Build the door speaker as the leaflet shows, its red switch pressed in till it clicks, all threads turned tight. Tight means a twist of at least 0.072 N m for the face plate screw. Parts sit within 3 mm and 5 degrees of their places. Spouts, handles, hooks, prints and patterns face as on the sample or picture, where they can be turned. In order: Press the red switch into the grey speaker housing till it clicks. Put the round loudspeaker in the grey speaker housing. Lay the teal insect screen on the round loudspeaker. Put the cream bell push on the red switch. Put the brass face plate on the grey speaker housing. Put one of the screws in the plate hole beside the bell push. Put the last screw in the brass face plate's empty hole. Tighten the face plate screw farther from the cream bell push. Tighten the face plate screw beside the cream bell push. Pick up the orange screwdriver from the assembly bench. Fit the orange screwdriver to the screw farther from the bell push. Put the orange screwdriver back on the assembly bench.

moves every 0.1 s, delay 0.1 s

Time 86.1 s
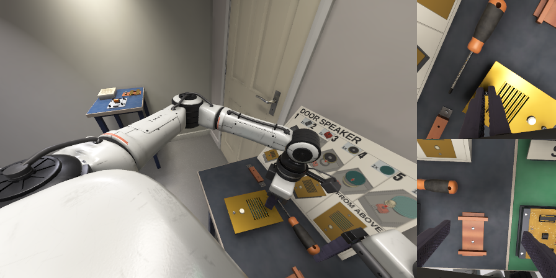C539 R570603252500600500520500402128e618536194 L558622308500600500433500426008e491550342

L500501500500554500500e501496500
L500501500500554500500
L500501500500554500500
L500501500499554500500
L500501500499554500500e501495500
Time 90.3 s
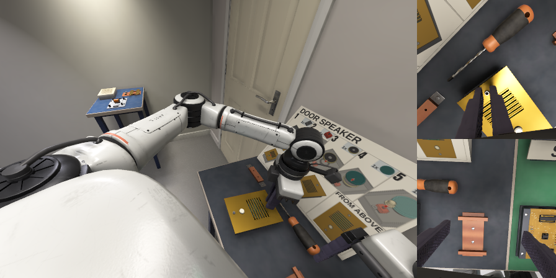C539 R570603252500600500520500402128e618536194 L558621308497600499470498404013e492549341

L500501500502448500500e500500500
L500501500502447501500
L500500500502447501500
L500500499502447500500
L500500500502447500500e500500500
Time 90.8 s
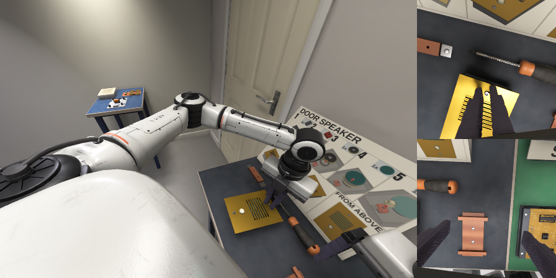C539 R570603252500600500520500402128e618536194 L558622308496600500571502430013e493550341

L500499500502448500500
L500499500502448500500
L500500500502447501500
L500500501502447501500e500501500
L500501500502450500500
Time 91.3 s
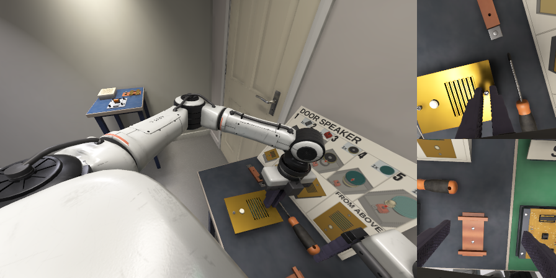C539 R570603252500600500520500402128e618536194 L558621308496600500598504521013e492551341

L500500500501462500500
L500500500500476500500
L500501500500488500500
hold
hold
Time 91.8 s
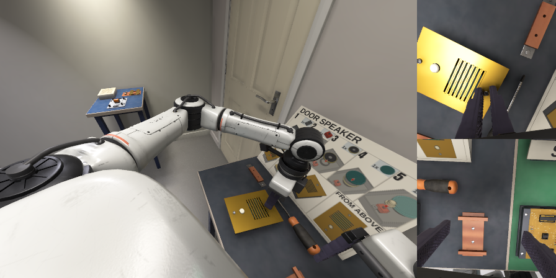C539 R570603252500600500520500402128e618536194 L558621309496600499569503573013e492551341

L500499499500501500495
L500499500500506500500
L500500500499525500500e501496500
L500500500499544499500
L500501500498553499500
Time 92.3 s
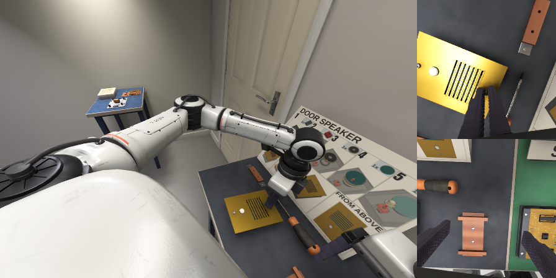C539 R570603252500600500520500402128e618536194 L558621308496600499579503561008e492551341

L500501500498555500497
L500501500498555500500e501496500
L500501500498555500500
L500501500498555500500
L500501500498555500500
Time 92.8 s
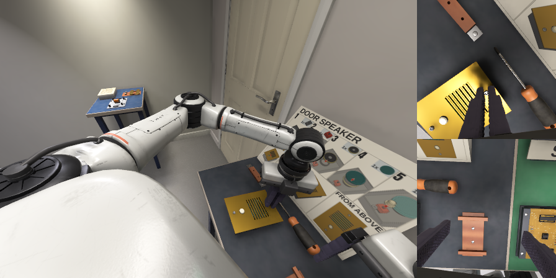C539 R570603252500600500520500402128e618536194 L558621308497600500594503465007e492550341

L500501500497555499500e500498500
L500501500497555499500
L500501500498555500500
L500501500498555500500
L500501500498555499500e501496500
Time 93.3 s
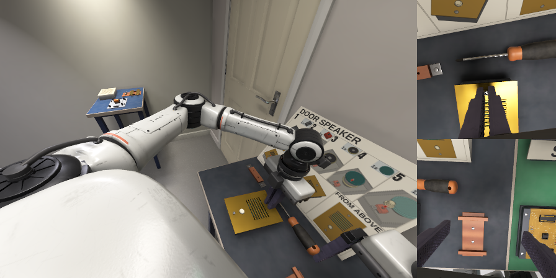C539 R570604252500600500520500402128e618536194 L558622308496600499518500402007e492550341

L500501500498555499500
L500501500498555500500
L500501500498555500500
L500501500497555499500
L500501500497555499500e500498500
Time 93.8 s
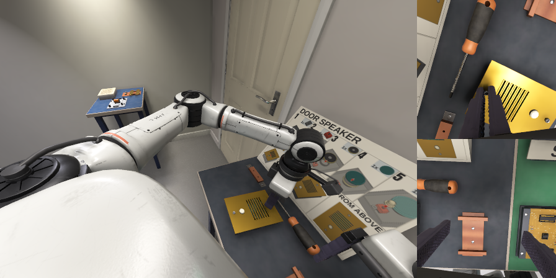C539 R570603252500600500520500402128e618536194 L558622308496600500424497435007e493548341

L500501500498555500500
L500501500498555500500
L500501500498555500500
L500501500498555499500e501496500
L500501500497556499500
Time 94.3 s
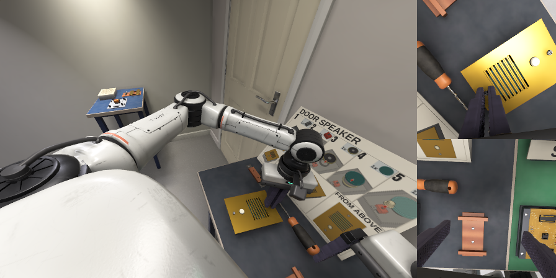C539 R570604252500600500520500402128e618536194 L558622308496600500405497532007e493548341

L500500500497556500500
L500501500498555500500
L500501500498555499500
L500500500498555499500e498498501
L500500500498551500500
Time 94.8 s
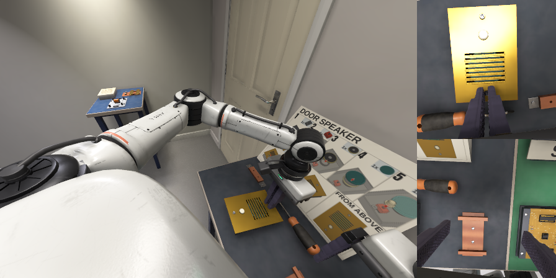C539 R570603252500600500520500402128e618536194 L558622308496600500480500598007e493547341

L500500500498532500500
hold
hold
L500500500500500500500
L500500500500500500506
L500500500500499500500
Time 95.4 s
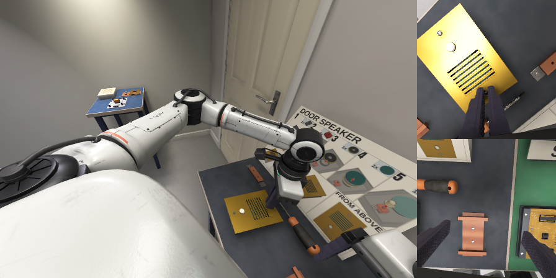C539 R570603252500600500520500402128e618536194 L558622308497600499529502596007e493547341

L500500500500494500500
L500500500501476500500
L500499500502458501500e500499500
L500499500502450501500
L501500500502448500500e500500500
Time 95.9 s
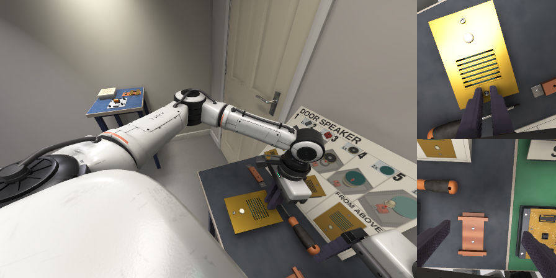C539 R570604252500600500520500402128e618536194 L558622308496600500485500599013e493547341

L500501500502448500500
L500500500502449500500
L500500500502449500500e500500500
L500500500502449501500
L500500500502449501500
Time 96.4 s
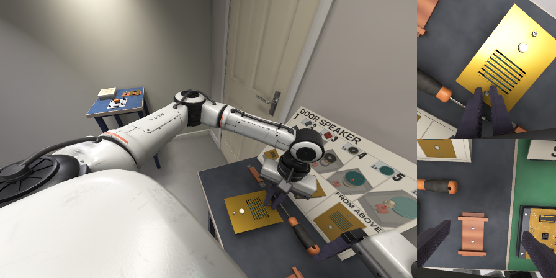C539 R570604252500600500520500402128e618536194 L558622308497600500410497544013e492548341

L500500500502448500500e500500500
L500500500502448500500
L500500500502449501500
L500500500502449501500e500500500
L500500500502449500500
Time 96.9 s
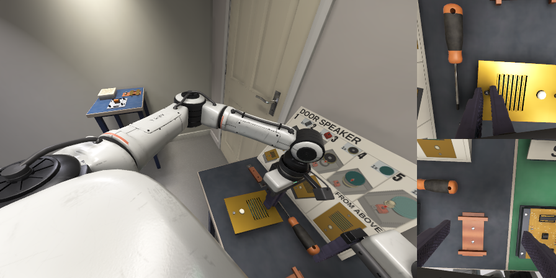C539 R570604252500600500520500402128e618536194 L558622308496600500409497459013e493549341

L500500500502448500500
L499500500501448501500e500501500
L500500500501449501500
L500500500502449501500
L500500500502449500500e500500500
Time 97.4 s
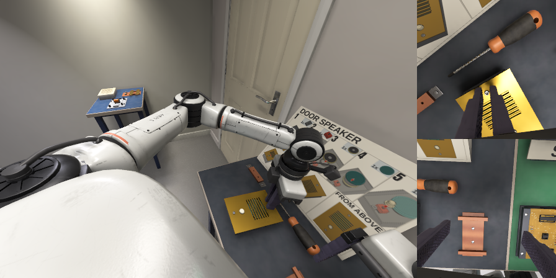C539 R570604252500600500520500402128e618536194 L558622308496600499492499400013e492549341

L500500500502449500500
L500500500502448501500
L500501500502448501500
L500501500502449500500e500500500
L500500500502449500500
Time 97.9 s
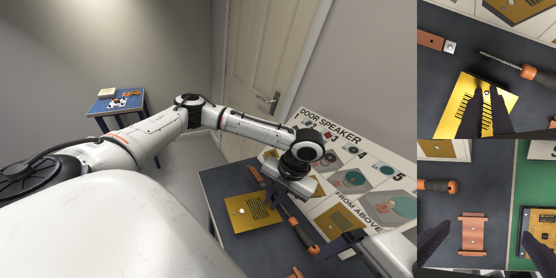C539 R570603252500600500520500402128e618536194 L558622308496600499577502437013e492550341

L500499500502448500500
L500500500502448501500
L500500500502449501500e500500500
L500500500502449500500
L500500500502449500500
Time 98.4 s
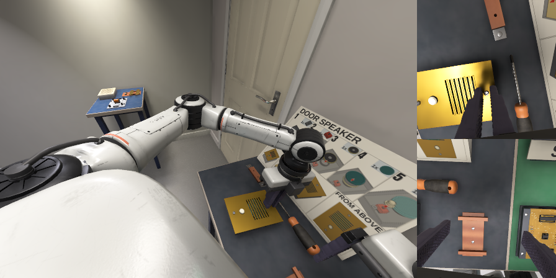C539 R570603252500600500520500402128e618536194 L558622308496600500596504528013e492551341

L500500500501452500500e500501500
L500500500501470500500
L500500500
L500500500500499500500
hold
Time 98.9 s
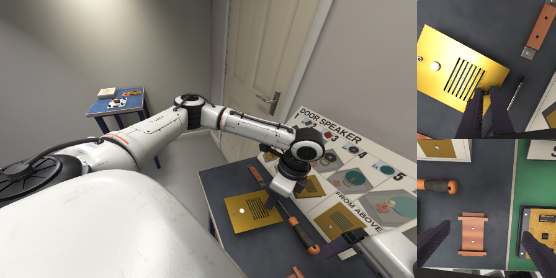C539 R570603252500600500520500402128e618536194 L558621308497600499567503575013e492551341

L500500500500500500494
L500500500500501500500
L500500500500505500500
L500500500499524500500
L500500500498545500500
L500500500498554499500
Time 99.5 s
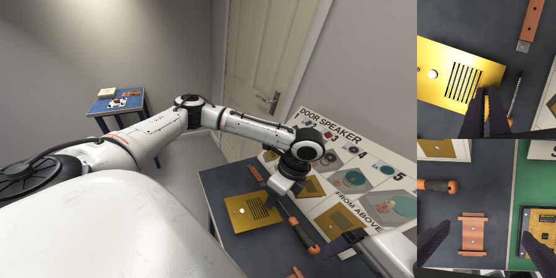C539 R570603252500600500520500402128e618536194 L558622308496600499583503556008e492551341

L500500500498555499500e501495500
L500500500498555500500
L500500500498555500500
L500500500498555499500
L500500500498555499500e501496500
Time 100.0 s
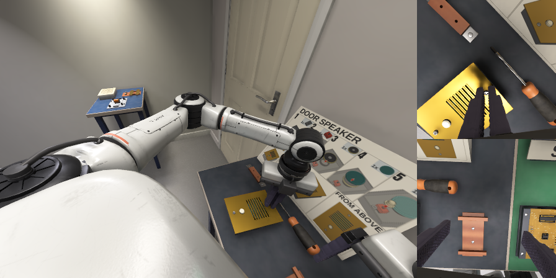C539 R570603252500600500520500402128e618536194 L558622308496600499590503457008e492550341

L500500500498556500500
L500500500498556500500
L500500500498555500500
L500500500498555499500
L500500500498555499500e501495500
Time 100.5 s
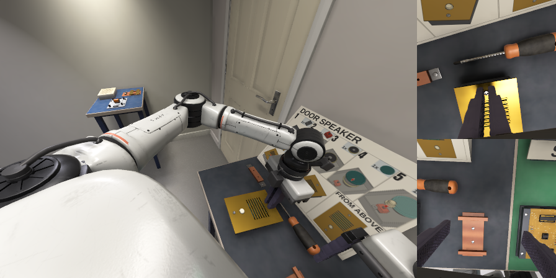C539 R570603252500600500520500402128e618536194 L558622308496600500508500400008e493549341

L500500500498555500500
L500500500498555500500
L500500500497555500500
L500500500497556499500
L500500500498556499500e500498500
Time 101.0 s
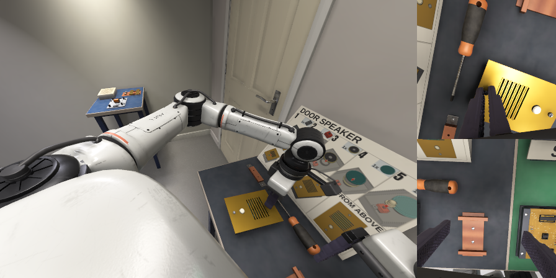C539 R570603252500600500520500402128e618535194 L558621308496600499418496442008e493548341

L500500500498555499500
L500500500498555499500
L500500500498555499500e501496500
L500500500498555500500
L500500500498555500500
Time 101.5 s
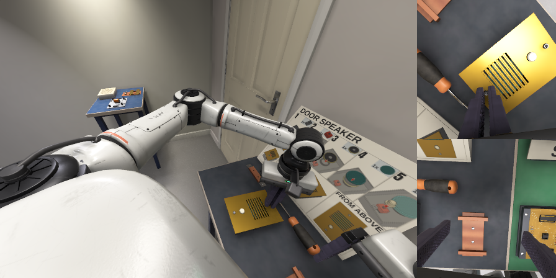C539 R570603252500600500520500402128e618535194 L558621308497600499409497542008e492547341

L500500500498555499500
L500500500498556499500e500498500
L500500500498556499500
L500500500498555500500
L500500500498551500500
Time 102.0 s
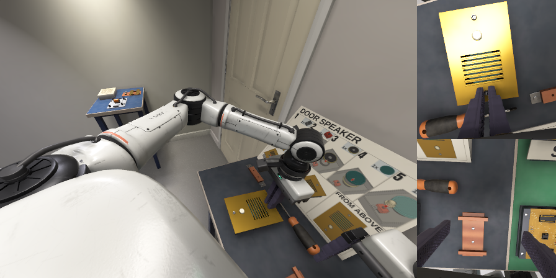C539 R570603252500600500520500402128e618536194 L558622308497600500490500600008e493547341

L500500500498532500500
L500500500499512500500
hold
hold
L500500500500498500505
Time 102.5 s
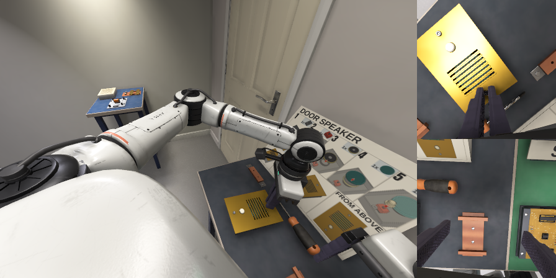C539 R570603252500600500520500402128e618536194 L558622308496600499529502596008e493547341

L500500500500494500500e500497500
L500500500501476500500
L500499500502458500500
L500499500502450500500e500500500
L500499500502448500500
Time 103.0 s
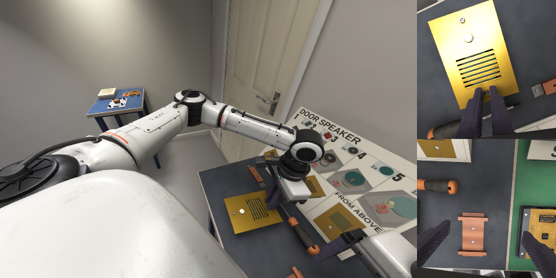C539 R570604252500600500520500402128e618536194 L558622308497600499495500600013e493548341

L500500500502448501500
L500500500502448501500e500501500
L500500500502449500500
L500500500502449500500e500500500
L500500500502448501500
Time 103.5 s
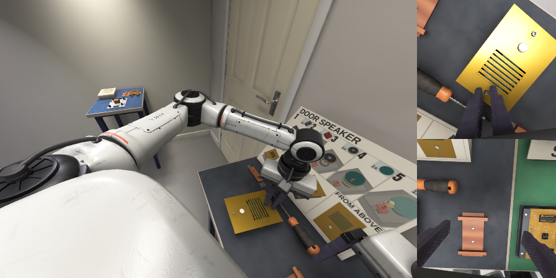C539 R570604252500600500520500402128e618536194 L558622308497600500410497544013e492548341

L500500500502448501500e500500500
L500501500502449500500
L500500500502449500500e498499501
L499500500502448501500
L500500500502448501500
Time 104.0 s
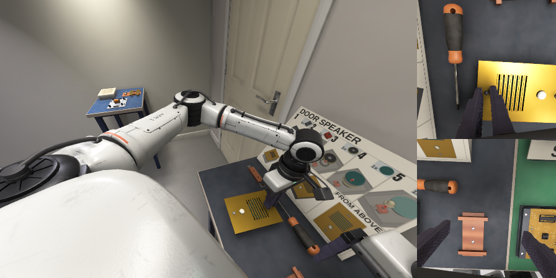C539 R570604252500600500520500402128e618536194 L558622308497600500413497450013e492548341

L500500499502449500500
L500500500502449500500e500500500
L500500500501448501500
L500500500501448501500
L500500500502449501500e500501500
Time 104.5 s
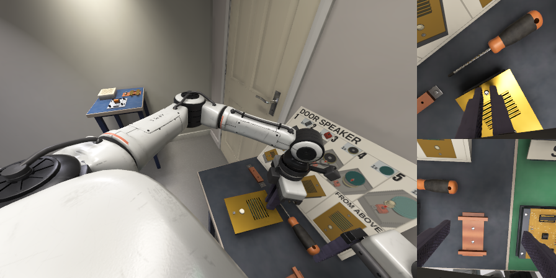C539 R570604252500600500520500402128e618536194 L558622308496600499492499400013e492549341

L500500500502449500500
L500500500502449500500
L499501500502448501500e500500500
L500501500502448501500
L501500500502449500500
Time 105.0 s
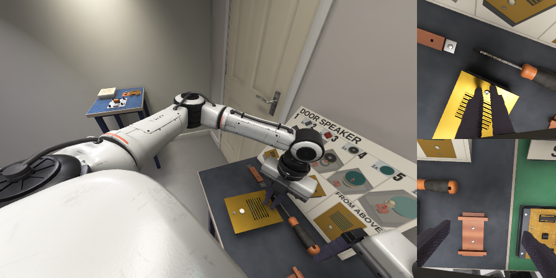C539 R570603252500600500520500402128e618536194 L558622308496600499578503437013e492549341

L500500500502449500500
L500500500502448500500e500500500
L500500500502448500500
L500499500502449501500
L500500500501449501500e500501500
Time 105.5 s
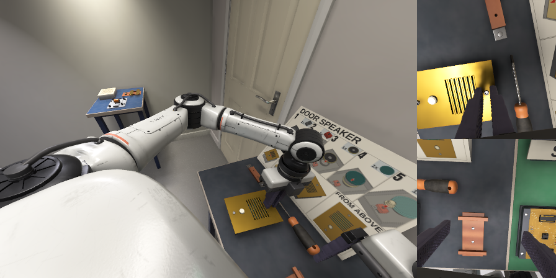C539 R570603252500600500520500402128e618536194 L558622308497600500596503529013e492550341

L500500500502452500500
L500500500502470500500
L500500500500489500500
hold
hold
